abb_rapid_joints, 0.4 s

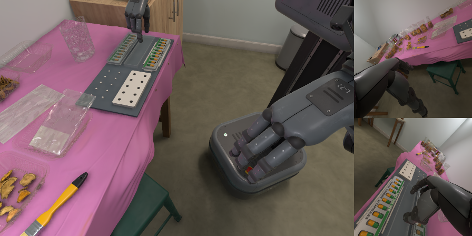R joints 55 102 -73 116 118 -33 -37, 505 -348 822, 1 1 -100, 67 74 1, 35, tips 17 11 124, 27 82 125, 6 44 75, -13 40 67. L joints 10 19 3 144 19 -115 17, 449 274 935, 0 0 -100, -100 0 0, 96, tips 17 13 122, 29 -106 123, 6 -107 125, -18 -107 121. Torso joints 557. Camera 652 367 1206, -24 -58 -78, -93 37 1
T_ROB_R: MoveAbsJ [55.2,102.1,-73.2,116.2,118.5,-33.2,-36.9], vmax, fine, tool0;
T_ROB_R: g_MoveTo 35.4;
T_ROB_R: Set_thumb [16.8,10.9,123.6];
T_ROB_R: Set_index [26.7,81.7,125.0];
T_ROB_R: Set_middle [5.6,44.0,75.1];
T_ROB_R: Set_ring [-13.1,40.4,66.9];
T_ROB_L: MoveAbsJ [10.4,19.5,2.8,143.7,18.9,-115.1,17.3], vmax, fine, tool0;
T_ROB_L: g_MoveTo 96.0;
T_ROB_L: Set_thumb [16.9,12.7,121.9];
T_ROB_L: Set_index [29.1,-106.0,123.5];
T_ROB_L: Set_middle [5.6,-106.9,124.6];
T_ROB_L: Set_ring [-18.0,-107.0,121.0];
Set_torso [556.5];

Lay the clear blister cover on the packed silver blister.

T_ROB_R: MoveAbsJ [51.2,105.3,-77.5,125.5,71.0,-22.5,24.5], vmax, fine, tool0;
T_ROB_R: g_MoveTo 35.9;
T_ROB_R: Set_thumb [17.0,10.2,123.6];
T_ROB_R: Set_index [26.6,82.0,125.0];
T_ROB_R: Set_middle [5.6,43.7,75.4];
T_ROB_R: Set_ring [-13.1,40.2,67.1];
